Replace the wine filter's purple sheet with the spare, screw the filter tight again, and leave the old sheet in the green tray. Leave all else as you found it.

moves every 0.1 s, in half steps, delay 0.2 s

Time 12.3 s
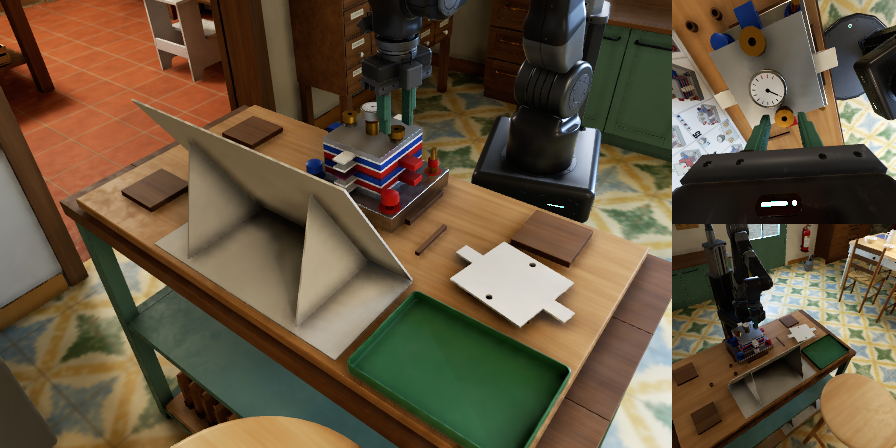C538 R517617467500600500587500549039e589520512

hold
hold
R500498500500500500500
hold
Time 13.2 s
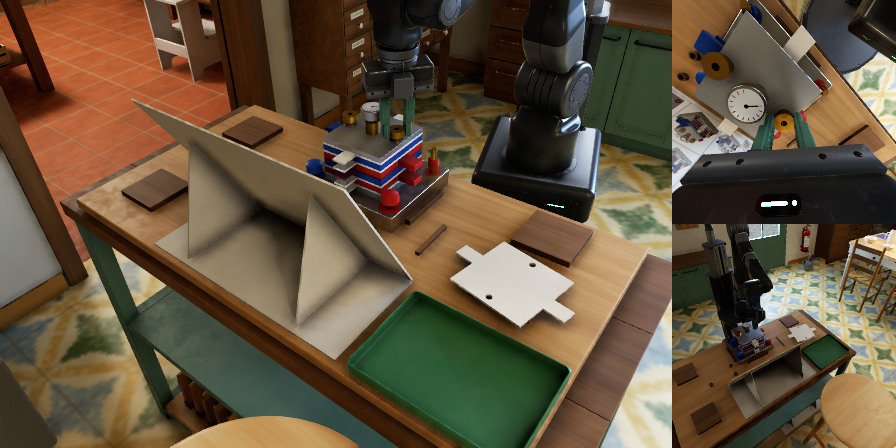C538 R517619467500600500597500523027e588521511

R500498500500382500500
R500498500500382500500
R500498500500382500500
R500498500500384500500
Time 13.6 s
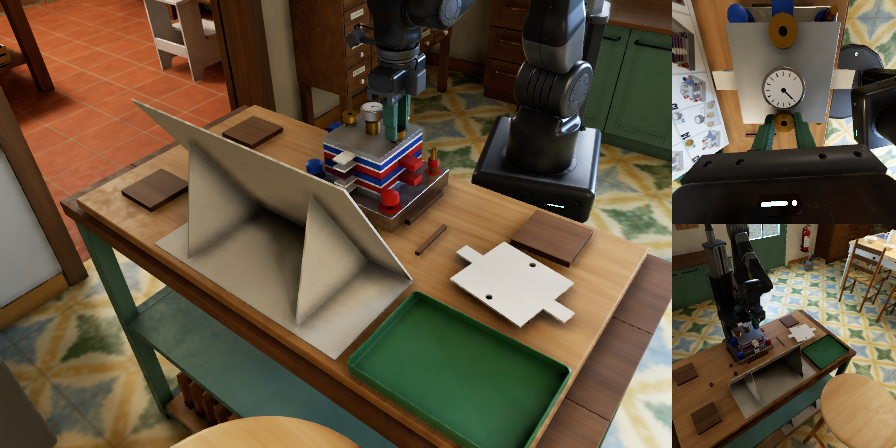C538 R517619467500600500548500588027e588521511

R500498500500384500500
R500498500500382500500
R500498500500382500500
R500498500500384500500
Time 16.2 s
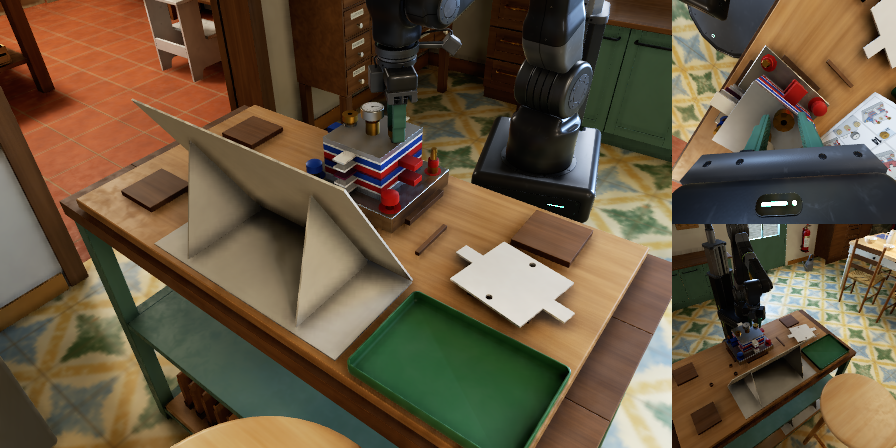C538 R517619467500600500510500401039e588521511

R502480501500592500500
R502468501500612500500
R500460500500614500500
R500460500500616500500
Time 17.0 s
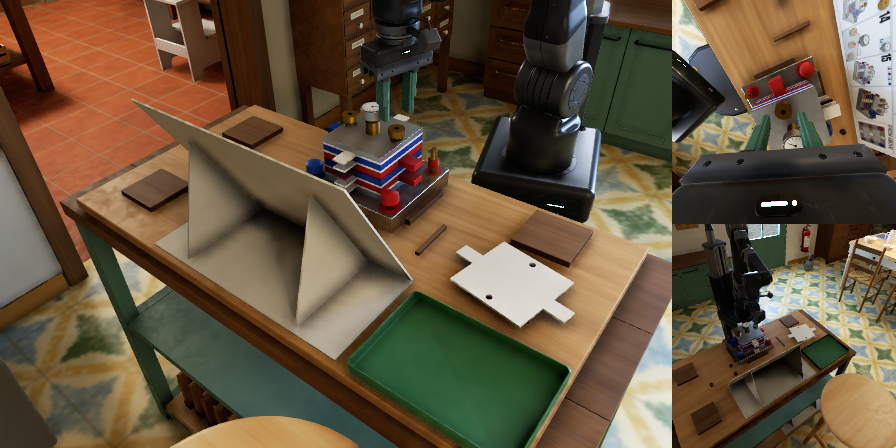C538 R517609467500600499411500454039e591520514

R502498501501616498500
R502500501500616500500
R500500500500616500500
R502500501500616500500
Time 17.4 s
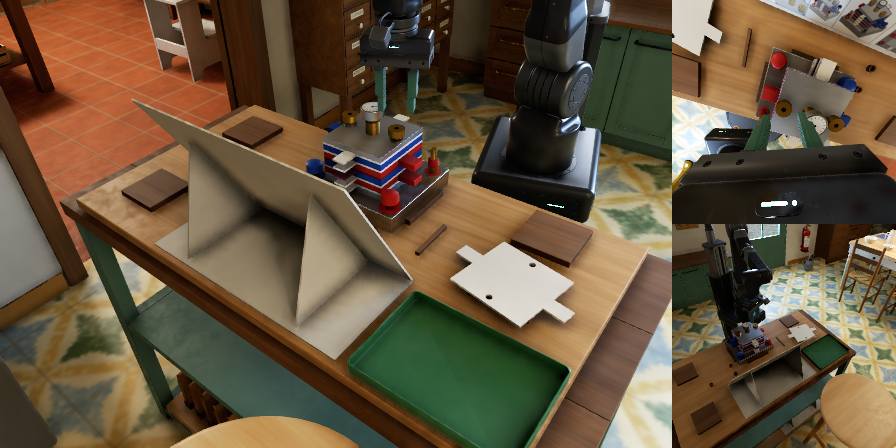C538 R517607467500600500407500537039e591520514

R502500501500616500500
R502502501500614500500
R502506501500614500500
R500518500500616500500
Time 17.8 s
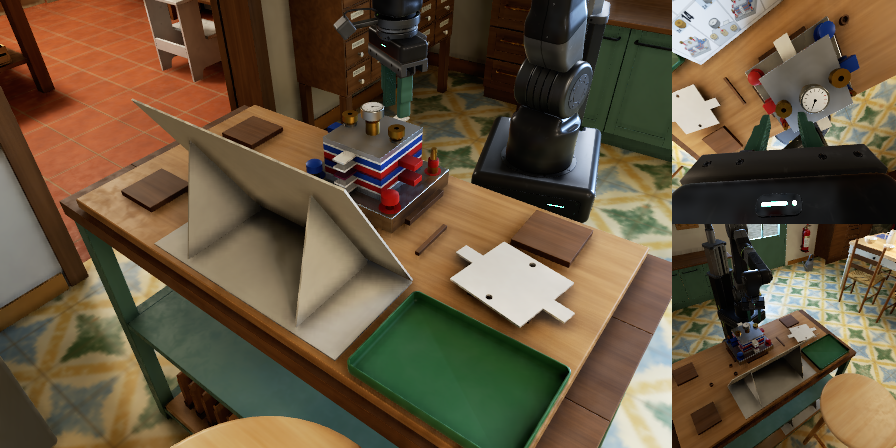C538 R517607467500600500468500595039e591520514

R500528500500616500500
R502536501500616500500
R502540501500616500500
R503534499499616502500
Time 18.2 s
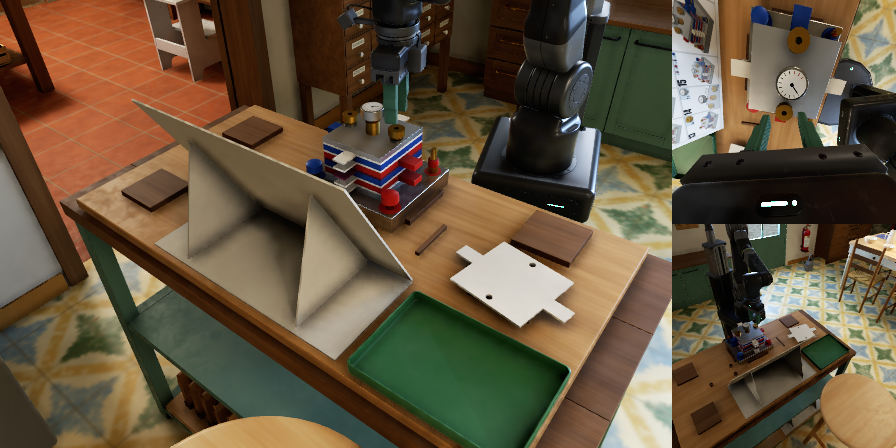C538 R517611467500600500550500587039e590520513

R502524501499608502461
R502512501500568500500
R500504500500526500500
hold
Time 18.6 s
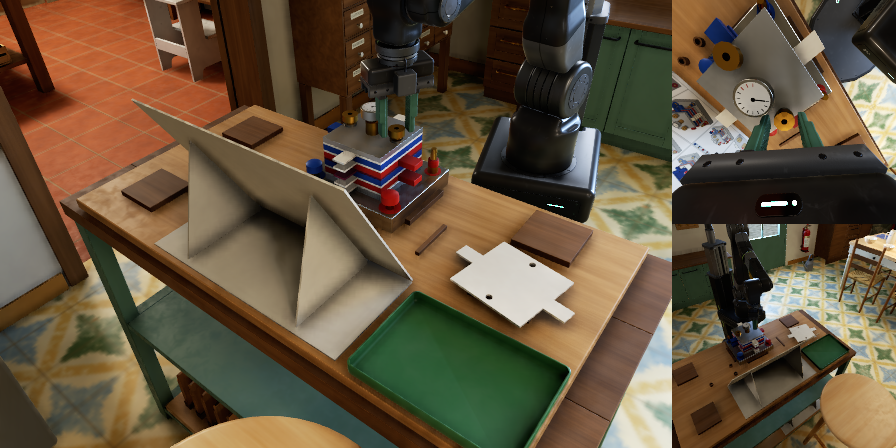C538 R517618467500600500598500521039e588520512

hold
hold
R500498500500490500500
R500498500500452500500
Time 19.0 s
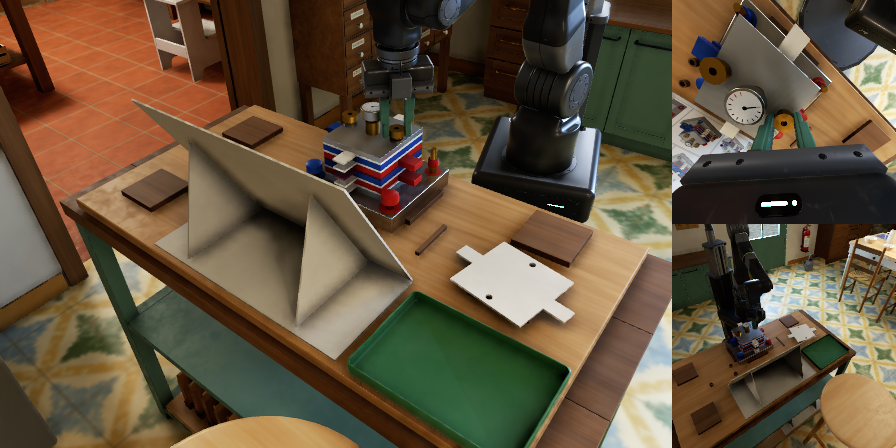C538 R517619467500600500600500509027e588521511

R500498500499410502500
R500498500500388500500
R500498500500384500500
R500496500500384500500
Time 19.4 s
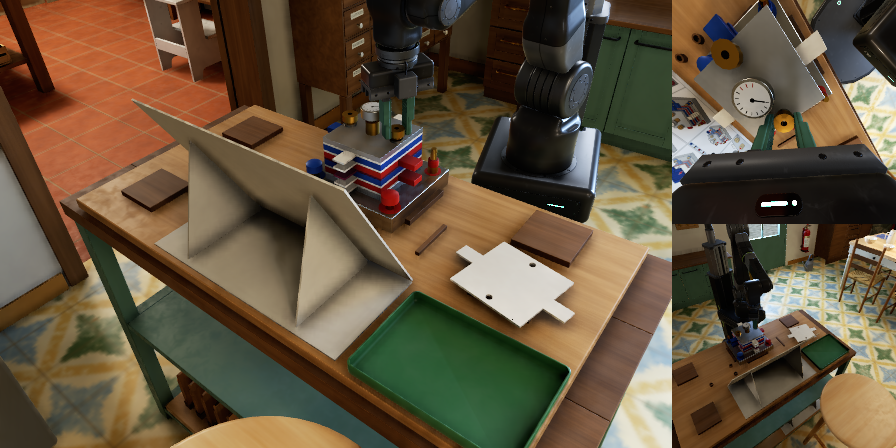C538 R517619467500600500591500542027e588521511

R500496500500384500500
R500496500500384500500
R500496500500384500500
R500498500500384500500
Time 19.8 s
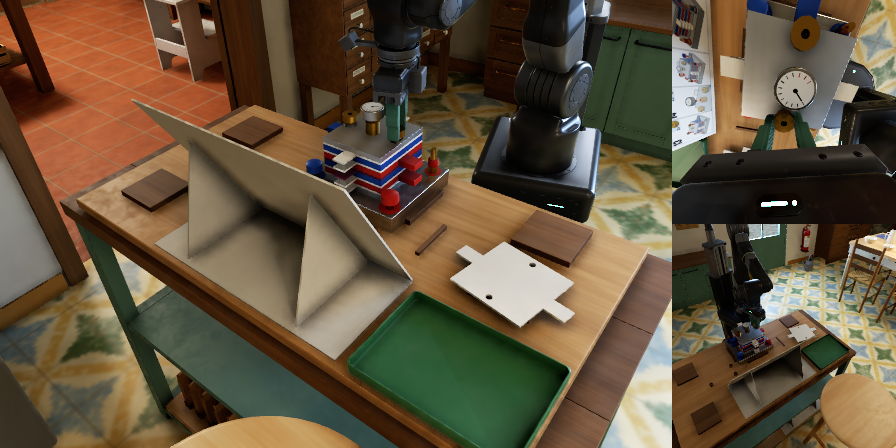C538 R517619467500600500528500596027e588521511

R500498500500382500500
R500498500500382500500
R500498500500384500500
R500498500500384500500
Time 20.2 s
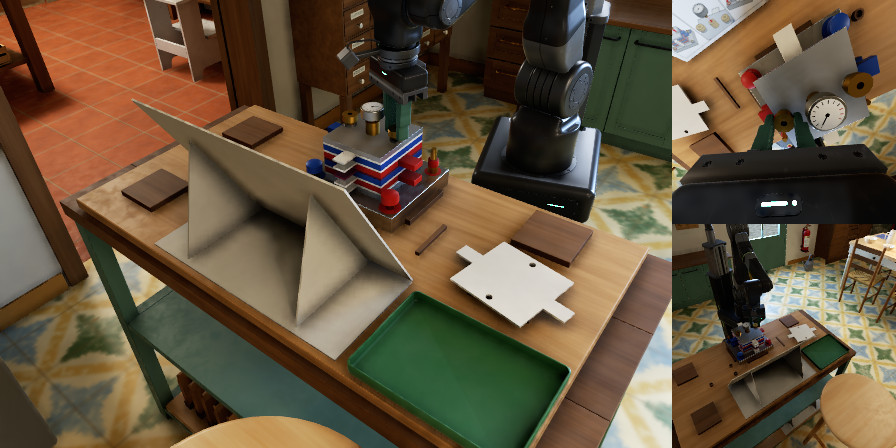C538 R517619467500600500445500584027e588520511

R500498500500384500500
R500498500500384500500
R500498500500384500500
R500498500500384500500
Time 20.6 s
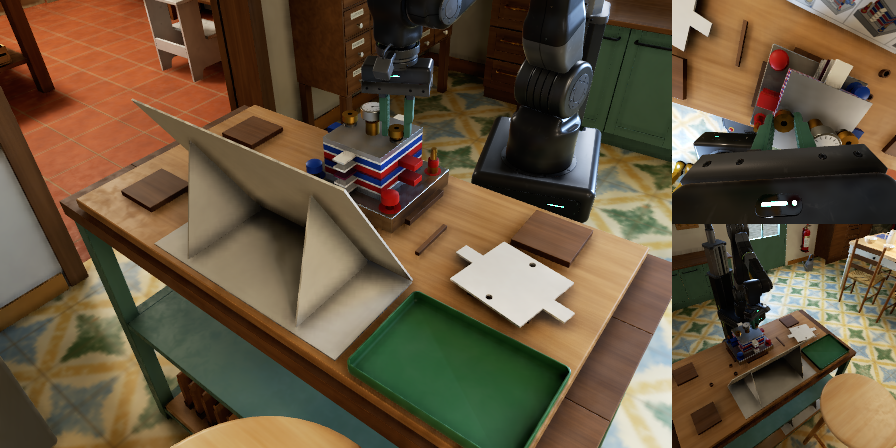C538 R517619467500600500401500513027e588520512

R500496500500384500500
R500496500500384500500
R500496500500384500500
R500496500500384500500
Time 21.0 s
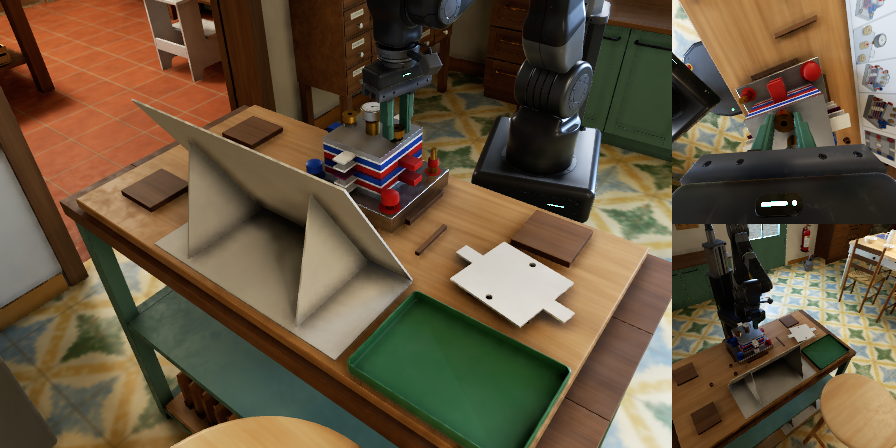C538 R517619467500600500425500434027e588521512

R500496500500392500500
R500498500500432500500
R500498500500474500500
hold
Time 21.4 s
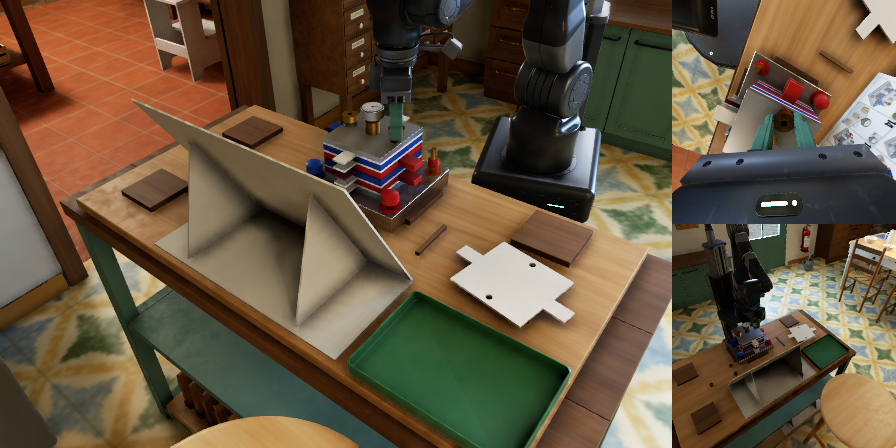C538 R517619467500600500499500400027e588521511

hold
R500498500500502500512
hold
hold
hold
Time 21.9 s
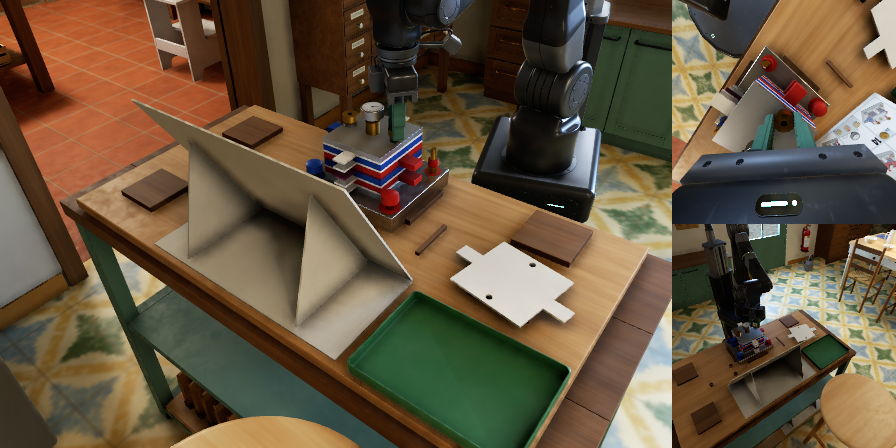C538 R517619467500600500510500401027e588521511

R502496501500508500500
R502490501500548500500
R502480501500590500500
R502468501500612500500
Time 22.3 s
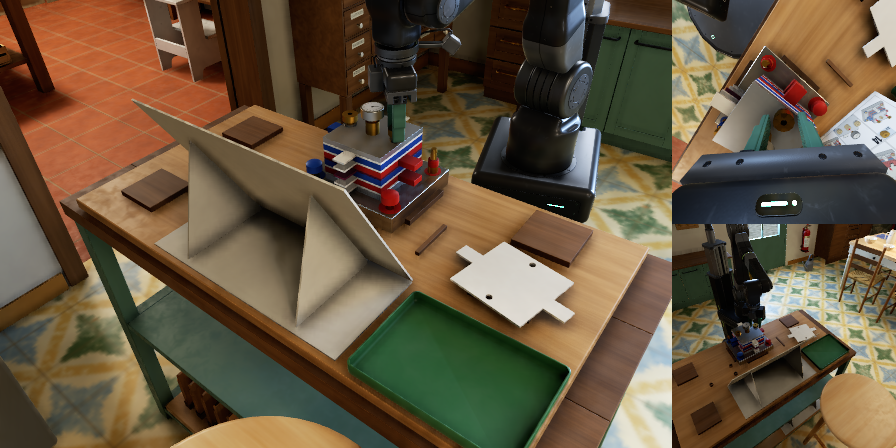C538 R517619467500600500508500400039e588521511

R502460501500616500500
R502460501500616500500
R500464500500616500500
R502476501501616498500
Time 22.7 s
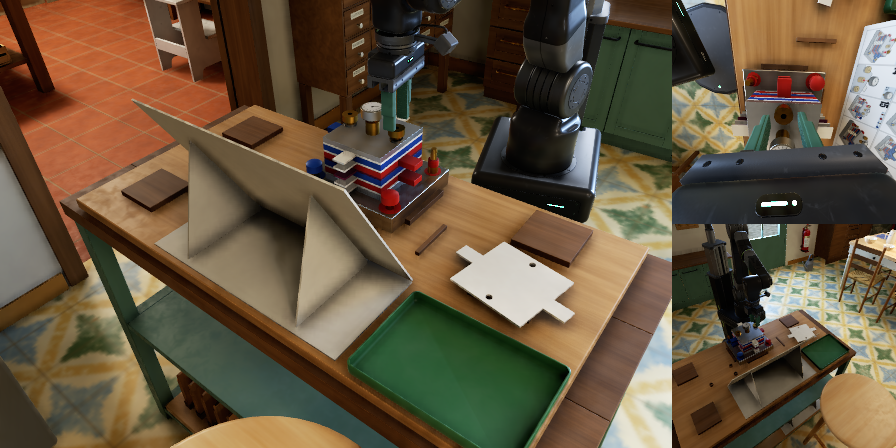C538 R517613467500600499438500421039e590520513

R502488501501616498500
R502496501500616500500
R500498500500616500500
R500500500500616500500
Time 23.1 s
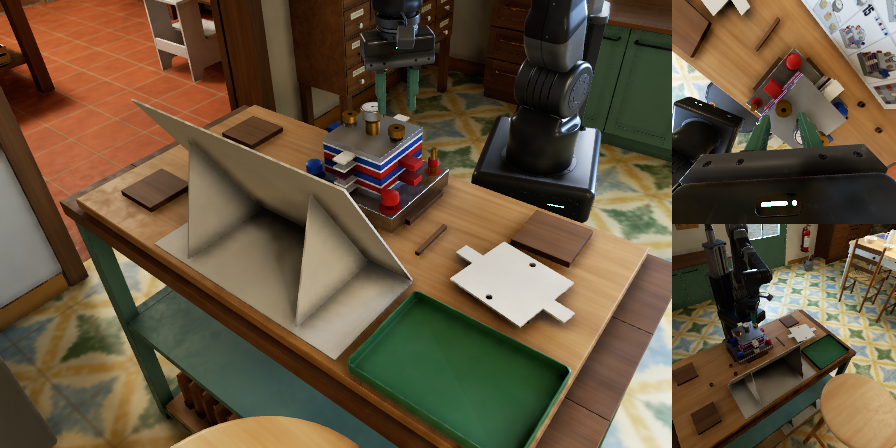C538 R517607467500600500400500496039e591520515

R500500500500616500500
R502500501500616500500
R502500501500614500500
R502502501500614500500
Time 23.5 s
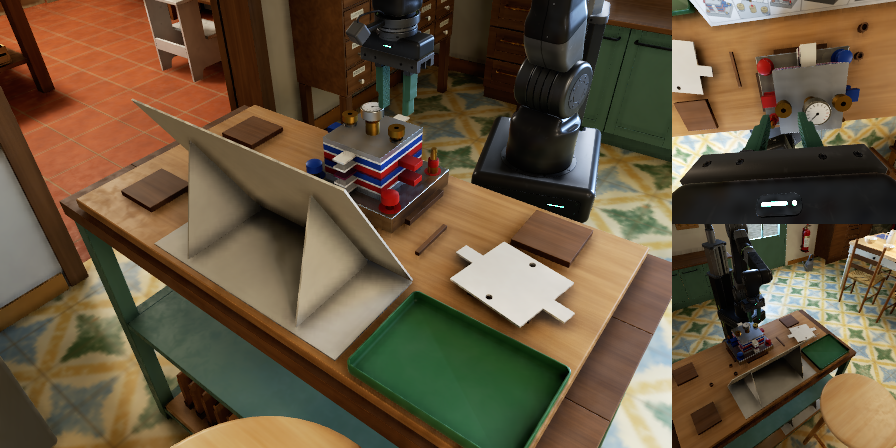C538 R517607467500600500431500573039e591520515

R502506501500616500500
R502516501500616500500
R502528501500616500500
R501538498500616500500
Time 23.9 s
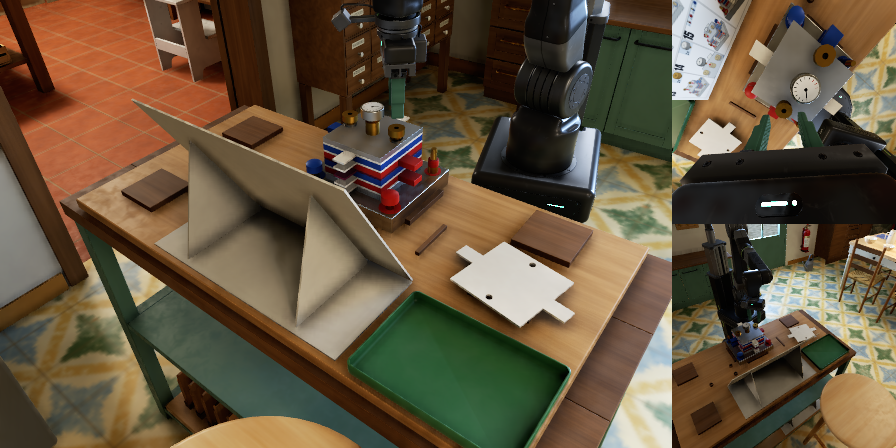C538 R517608467500600500510500600039e591520514

R502540501500616500500
R502534501499616502500
R502524501499608502461
R502512501500568500500
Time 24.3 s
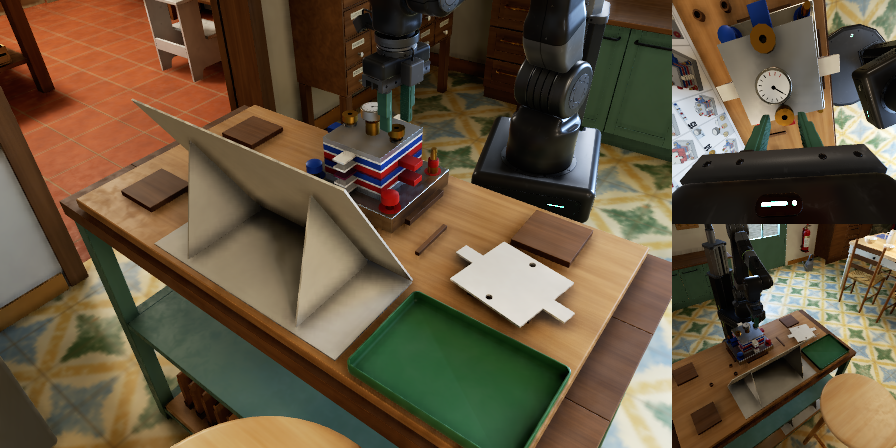C538 R517615467500600501582499558039e589520512

hold
R500498500499504502500
hold
R500498500
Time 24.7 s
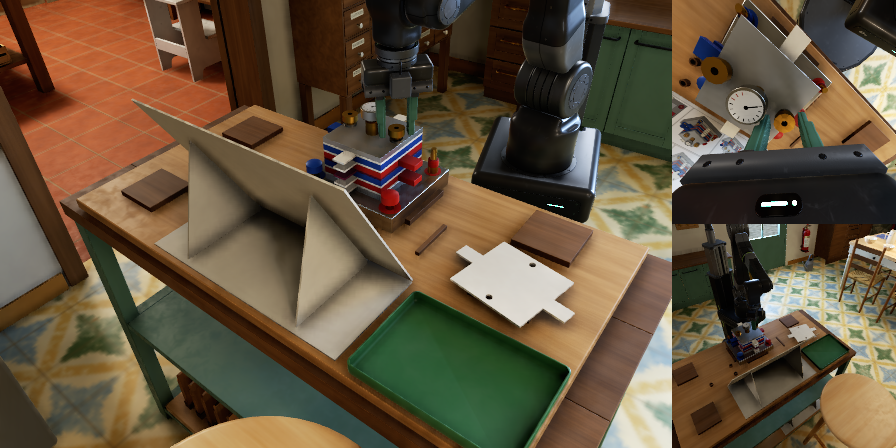C538 R517619467500600501599500510033e588521511

R500498500499492502500
R500498500500452500500
R500498500500408500500
R500498500500388500500
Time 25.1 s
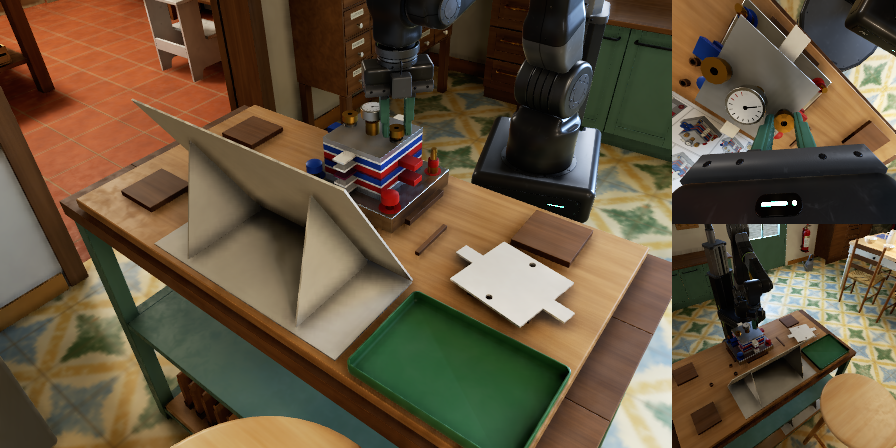C538 R517619467500600501599500512027e588521511

R500498500498384499500
R500498500498384499500
R500498500500384500500
R500498500500384500500
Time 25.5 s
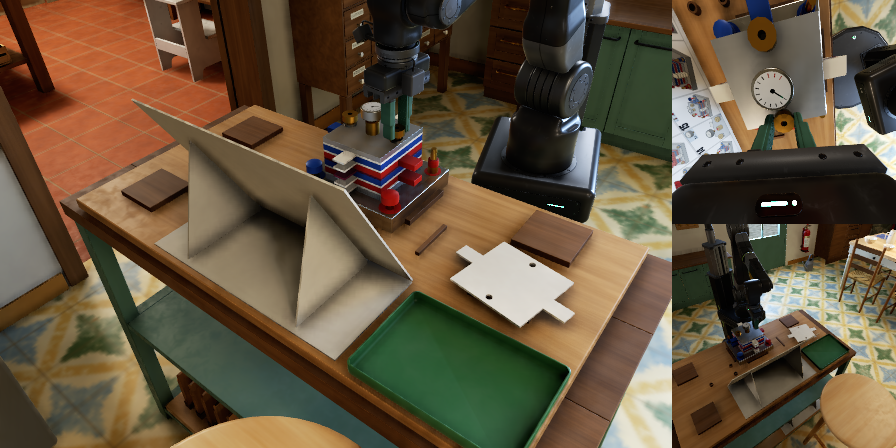C538 R517619467500600500565500576027e588521511

R500498500500384500500
R500498500500384500500
R500498500500384500500
R500498500500384500500
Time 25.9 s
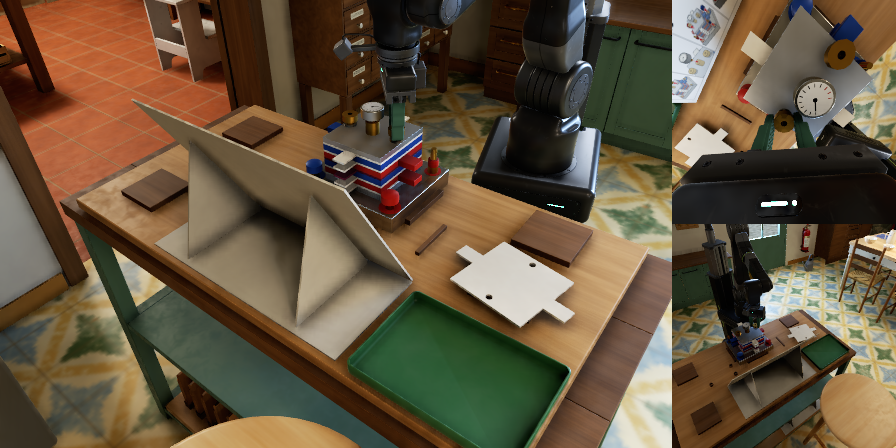C538 R517619467500600500485500599027e588521511

R500498500500384500500
R500498500500384500500
R500498500500384500500
R500498500500384500500
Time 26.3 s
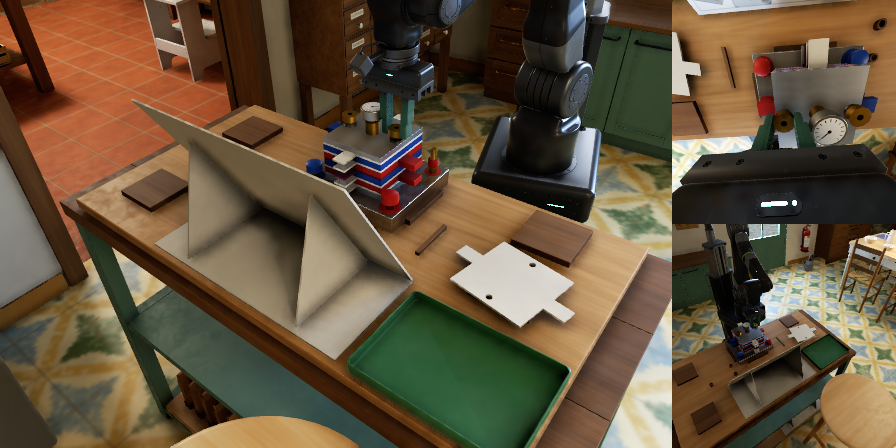C538 R517619467500600500415500553027e588521512

R500498500500384500500
R500498500500384500500
R500498500500384500500
R500498500500384500500
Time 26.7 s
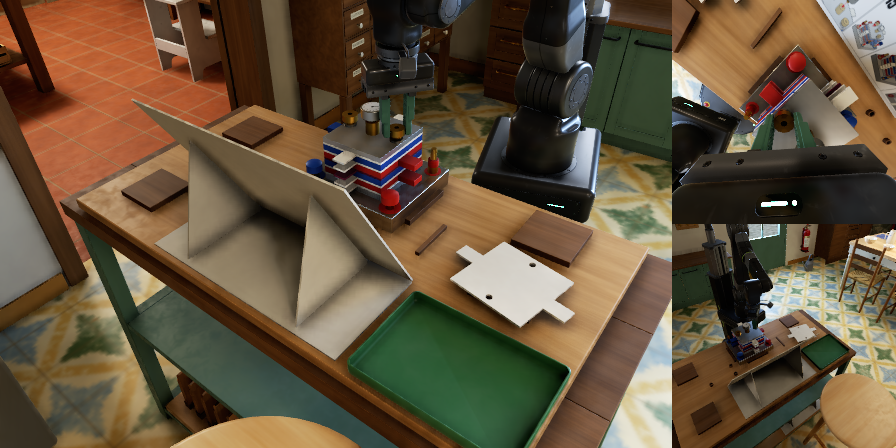C538 R517619467500600500404500471027e588521511

R500498500500384500500
R500498500500384500500
R500498500500392500500
R500498500500432500500
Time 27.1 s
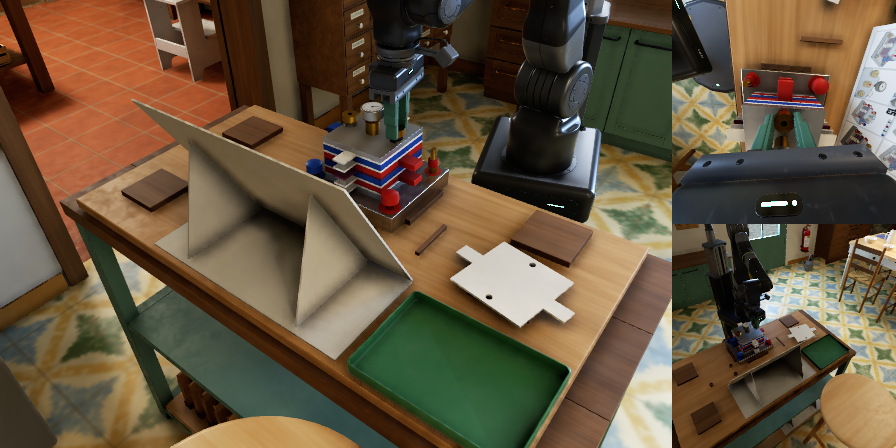C538 R517619467500600500459500409027e588521511

R500498500500474500500
hold
hold
R500498500500502500512
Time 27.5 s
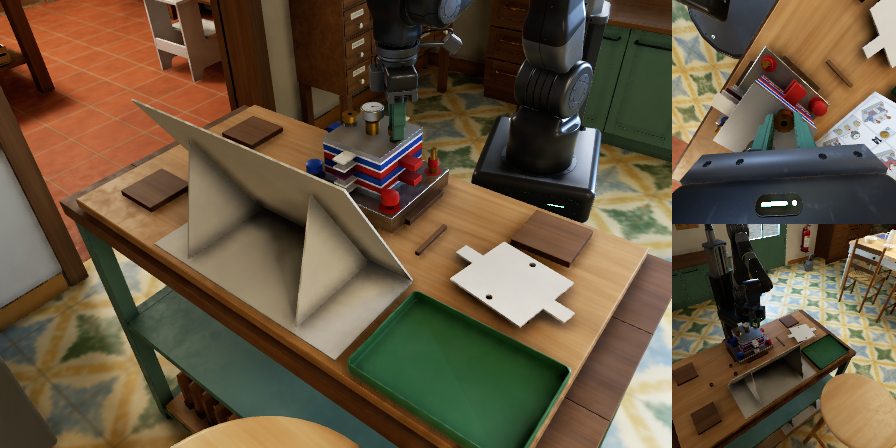C538 R517619467500600500510500401027e588521511

hold
hold
hold
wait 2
R502498501500508500500
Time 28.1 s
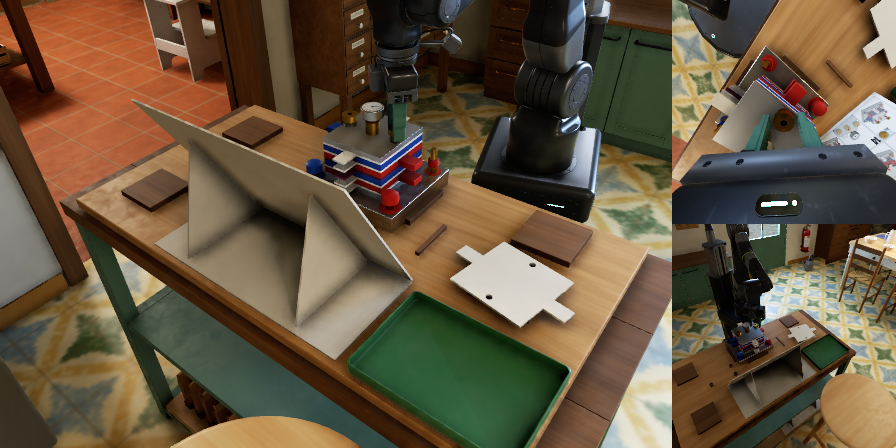C538 R517618467500600500510500401039e588521511

R502490501500548500500
R502480501500590500500
R500468500500612500500
R500460500500616500500
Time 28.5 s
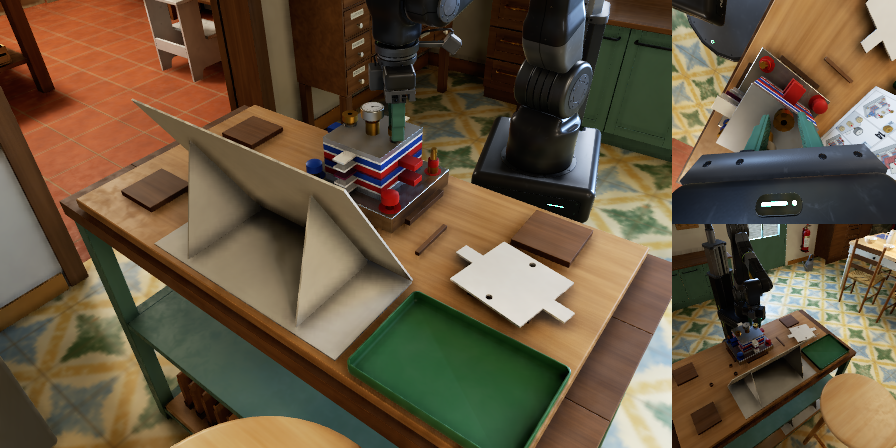C538 R517618467500600500496500400039e588520512

R502460501500616500500
R502464501500616500500
R502476501500616500500
R500488500500616500500
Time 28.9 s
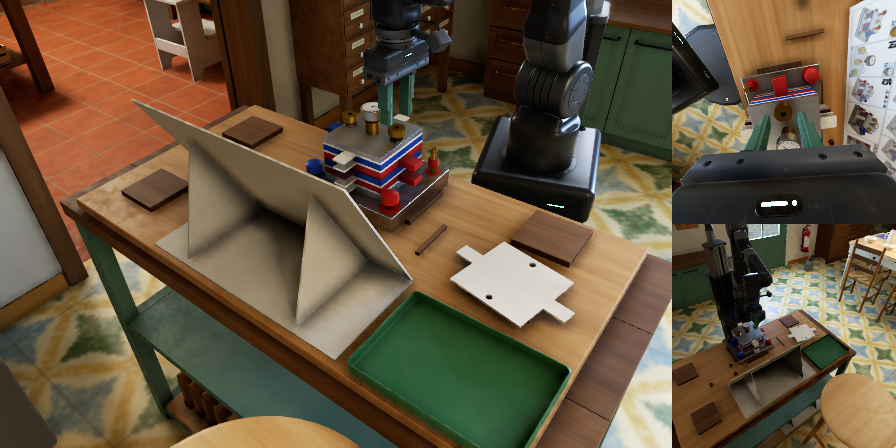C538 R517610467500600499423500437039e590520514

R502496501501616498500
R502498501501616498500
R502500501500616500500
R502500501500614500500
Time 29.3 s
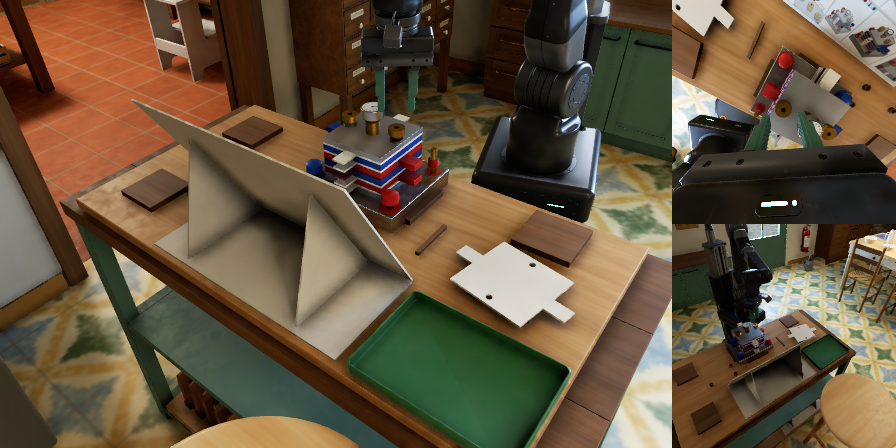C538 R517607467500600500401500517039e591520515

R502500501500614500500
R500500500500616500500
R500502500500616500500
R502506501500616500500
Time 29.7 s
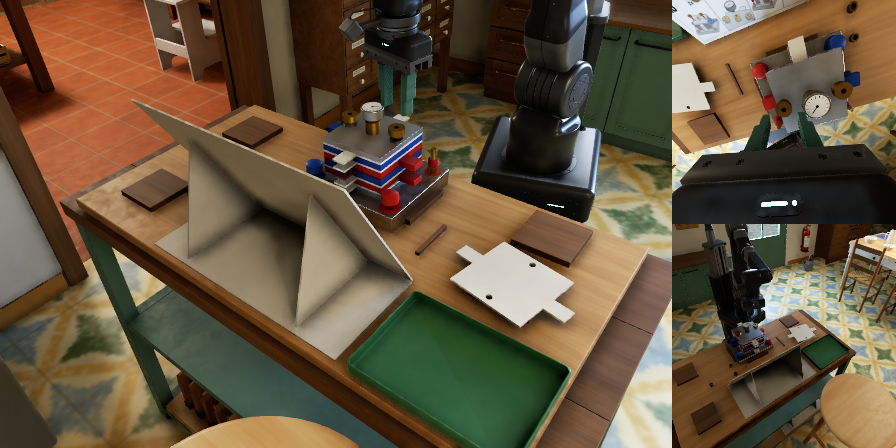C538 R517607467500600500448500585039e591520515

R502516501500616500500
R502528501500616500500
R500538500500616500500
R502540501499616502500
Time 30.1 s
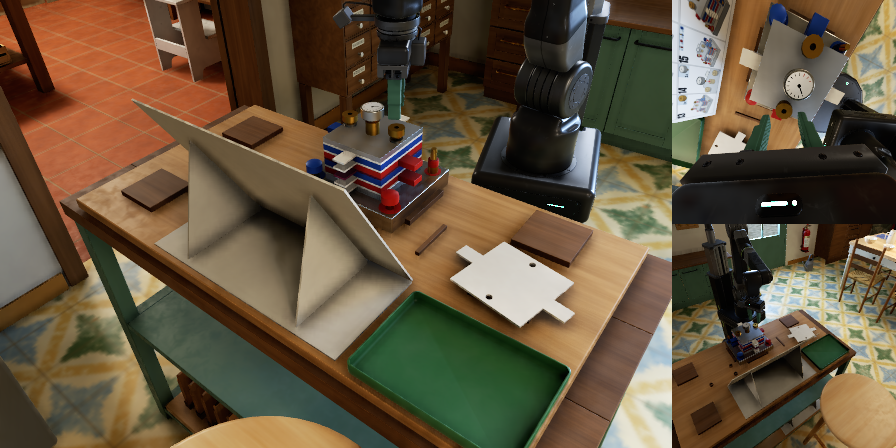C538 R517609467500600500531500595039e591520514

R502534501499616502500
R502524501500608500461
R502512501500568500500
hold
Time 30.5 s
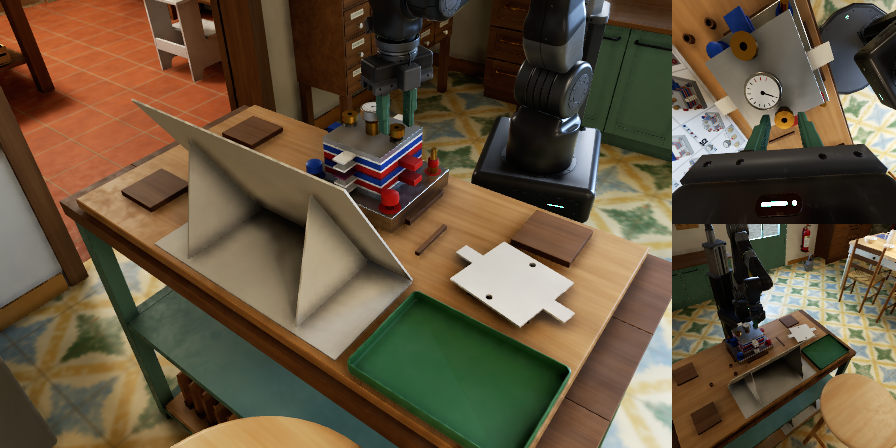C538 R517617467500600500592500539039e589520512

hold
R500498500500500500500
hold
R500498500500492500500
